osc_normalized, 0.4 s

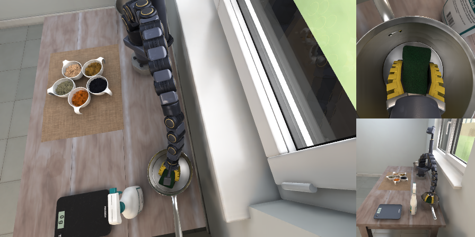R 407 457 48, 53 16 -83, 29 -96 0, 48. Camera 389 504 775, -26 -21 -94, -58 81 -2

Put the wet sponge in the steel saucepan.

[0.000, 0.000, -0.069, 0.000, 0.000, 0.000, -0.01]
